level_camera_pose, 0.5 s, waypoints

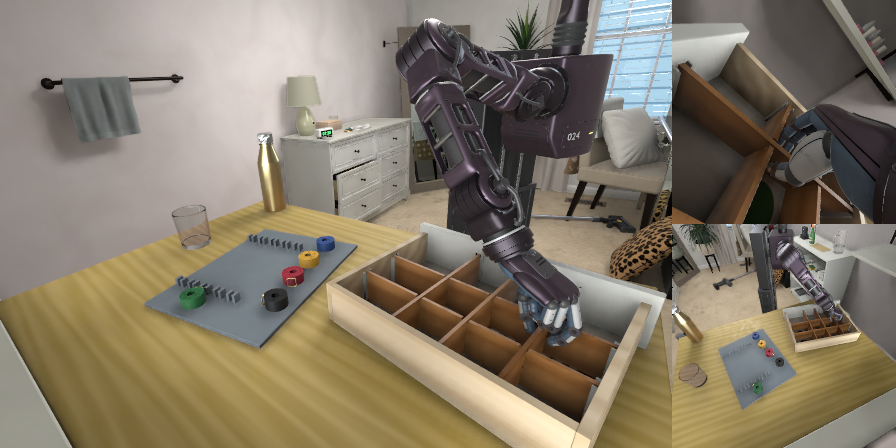R 263 333 370, 0 100 -8, 64 -6 -76, 17, tips 12 24 104, 19 54 105, 5 54 105, -9 34 52, -18 33 47. Base. Camera 391, -3 39 92, 100 7 0
R566583343500600492564494424017t500500500i500500500m500500500r500500500l500500500 B500500500

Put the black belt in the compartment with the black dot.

R566570343500600492565494424017r500500503l500500501
